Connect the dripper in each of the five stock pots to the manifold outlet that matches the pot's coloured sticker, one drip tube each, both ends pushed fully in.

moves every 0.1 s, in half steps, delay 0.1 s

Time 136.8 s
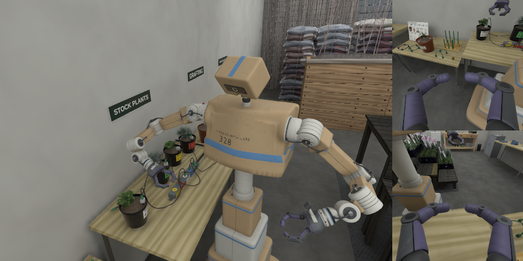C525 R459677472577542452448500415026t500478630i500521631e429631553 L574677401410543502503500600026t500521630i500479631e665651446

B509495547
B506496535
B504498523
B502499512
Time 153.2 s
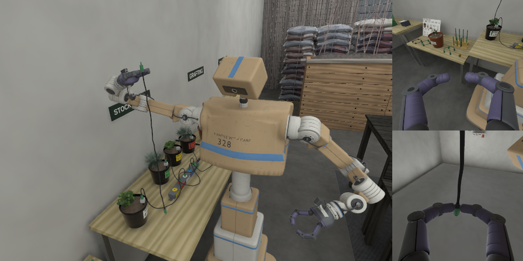C525 R448532460573466441563500578007t500487631i500511630e419589548 L583677402410543492491500600026t500521630i500479631e667650457

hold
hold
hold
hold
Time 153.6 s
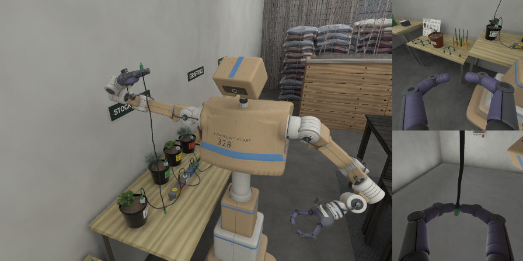C525 R448532460573466441563500578007t500487631i500511630e419589548 L583677402410543492491500600026t500521630i500479631e667650457

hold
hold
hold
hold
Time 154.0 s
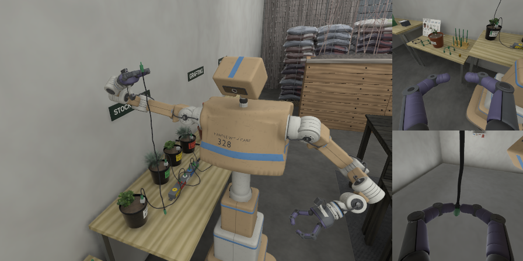C525 R448532460573466441563500578007t500487631i500511630e419589548 L583677402410543492491500600026t500521630i500479631e667650457

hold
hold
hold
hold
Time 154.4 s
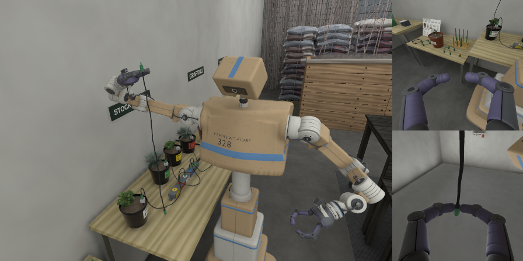C525 R448532460573466441563500578007t500487631i500511630e419589548 L583677402410543492491500600026t500521630i500479631e667650457

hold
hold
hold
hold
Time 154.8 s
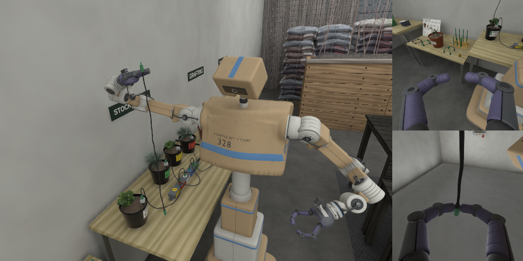C525 R448532460573466441563500578007t500487631i500511630e419589548 L583677402410543492491500600026t500521630i500479631e667650457

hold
R502502503503498501500
R503512505506496501500
R506536508512488500500
